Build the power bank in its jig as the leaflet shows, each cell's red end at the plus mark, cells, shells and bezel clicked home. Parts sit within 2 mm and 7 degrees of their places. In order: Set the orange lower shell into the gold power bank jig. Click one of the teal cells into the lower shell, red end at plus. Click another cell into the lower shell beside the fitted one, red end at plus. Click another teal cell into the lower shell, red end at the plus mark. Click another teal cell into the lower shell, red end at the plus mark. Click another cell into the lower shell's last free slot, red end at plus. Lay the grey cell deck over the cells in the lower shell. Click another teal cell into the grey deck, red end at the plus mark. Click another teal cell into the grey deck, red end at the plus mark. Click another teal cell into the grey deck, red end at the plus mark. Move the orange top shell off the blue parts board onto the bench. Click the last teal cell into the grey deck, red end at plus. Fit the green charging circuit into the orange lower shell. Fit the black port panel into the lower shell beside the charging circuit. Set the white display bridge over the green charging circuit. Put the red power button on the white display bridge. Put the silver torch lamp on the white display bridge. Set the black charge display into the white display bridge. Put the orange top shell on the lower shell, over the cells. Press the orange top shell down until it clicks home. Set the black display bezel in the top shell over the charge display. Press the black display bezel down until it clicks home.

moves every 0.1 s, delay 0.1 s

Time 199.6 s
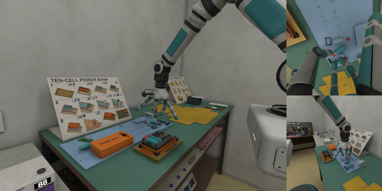C509 R523557445495599509539493592027t500478647i611464631m512518647r487517647l388464630e572426383

R502517506
R501509501501500500500
R501503499
hold
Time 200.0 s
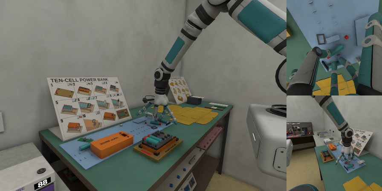C509 R523564448496599511537492592027t500478647i611464631m512518647r487517647l388464630e571429385

hold
hold
R500506499
R500511499
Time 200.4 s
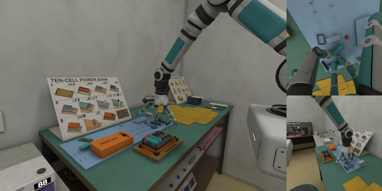C509 R523566448496599511537491592027t500478647i611464631m512518647r487517647l388464630e570429386

R500513499
R501510499
R501505499
R501501500
